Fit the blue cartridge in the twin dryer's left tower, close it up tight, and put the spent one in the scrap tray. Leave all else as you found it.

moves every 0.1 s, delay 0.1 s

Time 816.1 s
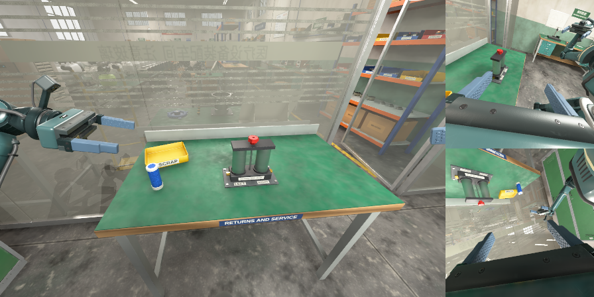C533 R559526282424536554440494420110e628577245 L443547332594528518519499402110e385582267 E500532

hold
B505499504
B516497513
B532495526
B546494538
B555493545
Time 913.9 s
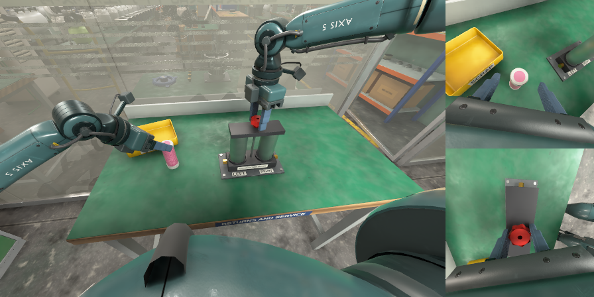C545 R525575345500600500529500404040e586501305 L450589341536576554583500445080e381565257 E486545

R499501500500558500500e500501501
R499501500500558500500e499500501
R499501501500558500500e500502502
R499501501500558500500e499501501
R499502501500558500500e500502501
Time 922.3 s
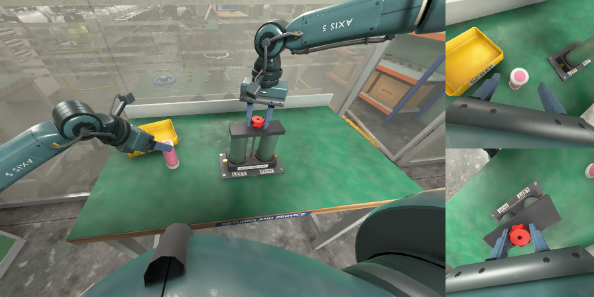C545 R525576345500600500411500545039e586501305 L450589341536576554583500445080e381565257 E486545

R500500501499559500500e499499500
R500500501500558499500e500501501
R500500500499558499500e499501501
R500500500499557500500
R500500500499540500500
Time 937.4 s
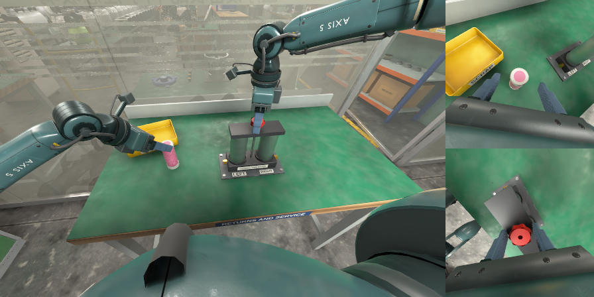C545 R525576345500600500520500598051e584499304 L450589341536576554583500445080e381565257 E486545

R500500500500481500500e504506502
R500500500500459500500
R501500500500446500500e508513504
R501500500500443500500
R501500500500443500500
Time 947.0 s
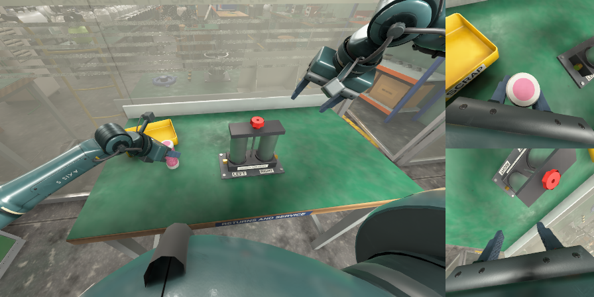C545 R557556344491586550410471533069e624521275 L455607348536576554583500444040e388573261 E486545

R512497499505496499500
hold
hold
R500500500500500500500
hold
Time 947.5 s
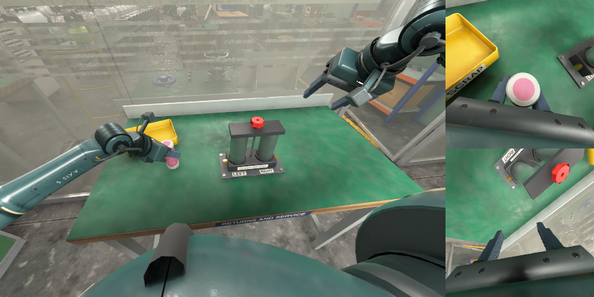C545 R563554344488581557408470524069e628533271 L455607348536576554583500445040e388573261 E486545

hold
L499485502
L497471506500499500500
L491464518500498500500
L485471530500497500500
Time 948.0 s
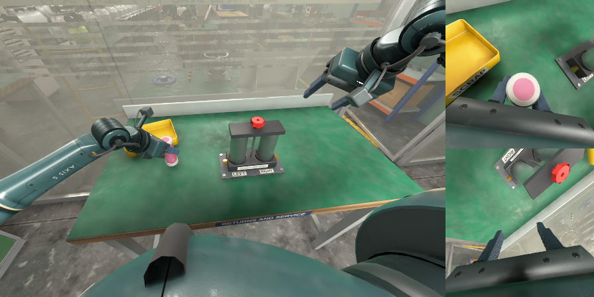C545 R563554344488581557408469524069e628533271 L454602349536576554584500445040e388571262 E486545

L479481542500496500500
L476492549500495500500
L473498552500495501500
L474499550501495501500
L479499541501495500500
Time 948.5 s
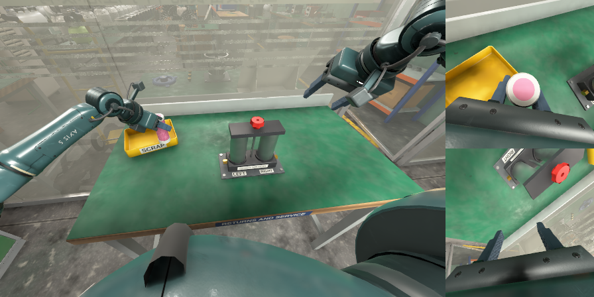C545 R563554344488581557408469524069e628533271 L444594370532577556587499451040e395565273 E486545

L485499530
L491499516
L496499506501499501500
hold
hold
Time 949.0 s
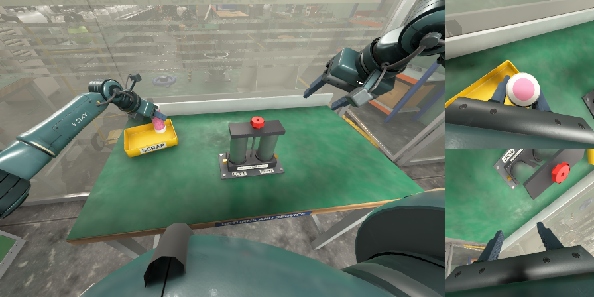C545 R563554344488581557408469524069e628533271 L437593383529576558589500455040e402562280 E486545

L500511500
L500522500
L500528500
L500525500
R500500500 L501521500
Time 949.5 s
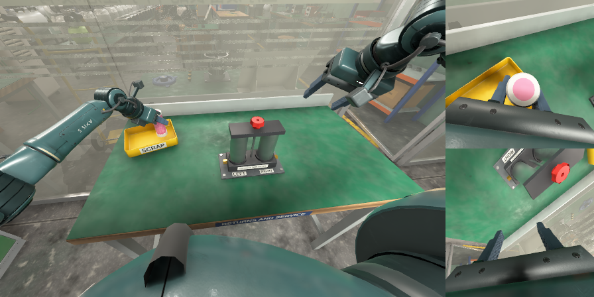C545 R563554344488581557408469524069e628533271 L437600383529576558589500455040e403565279 E486545

L501515499
L501507500
hold
L500502499499500500500
hold
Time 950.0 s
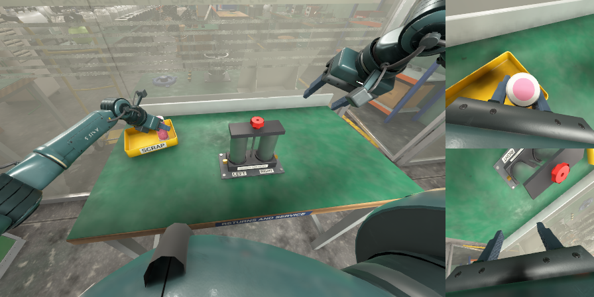C545 R563554344488581557408469524069e628533271 L437606383529576558589500455040e404568279 E486545

hold
L500503500499500500522
hold
hold
hold
hold
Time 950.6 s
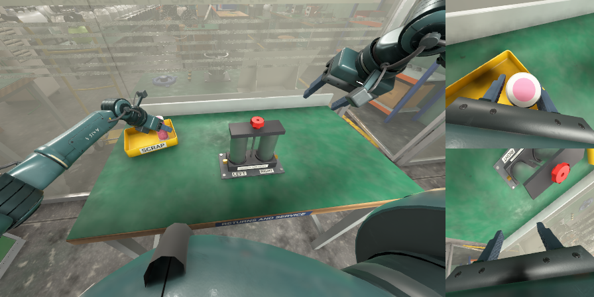C545 R563554344488581557408469524069e628533271 L437607383529577557589499455062e404568279 E486545

L499499500
L499497499
L497485495
L495471491
L493457487
L492449484
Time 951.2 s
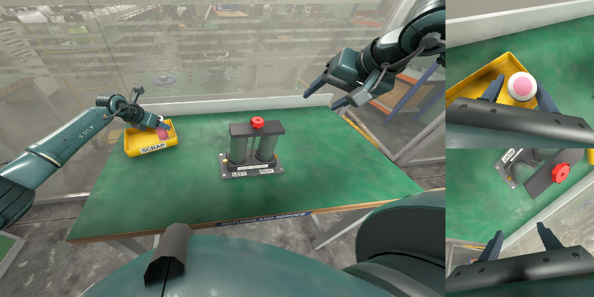C545 R563554344488581557408469524069e628533271 L435599381529576557589500455062e399564277 E486545

L490446481
L490450480
L491460482
L493471487
L496485493
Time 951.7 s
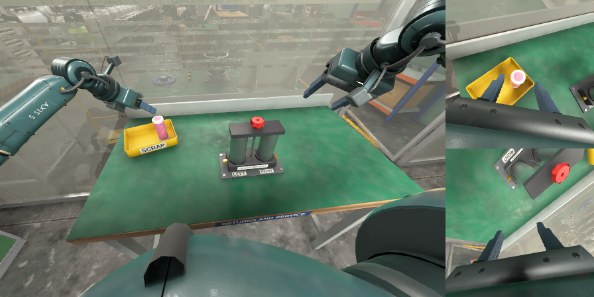C545 R563554344488581557408469524069e628533271 L431576372529576558590500455062e391556273 E486545

hold
hold
hold
hold
hold
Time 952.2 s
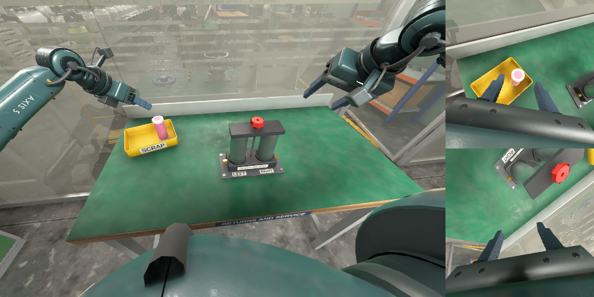C545 R563554344488581557408469524069e628533271 L430572370529576557589499455062e390555272 E486545

hold
hold
hold
hold
hold
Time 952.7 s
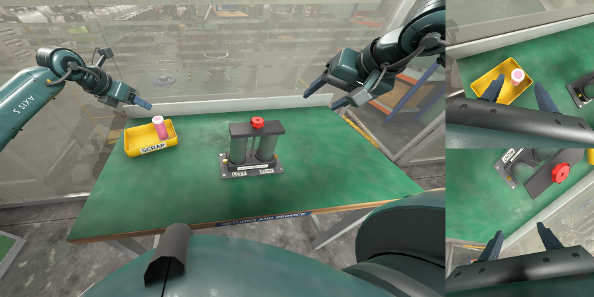C545 R563554344488581557408469524069e628533271 L430572370529576557589499455062e390555272 E486545

done
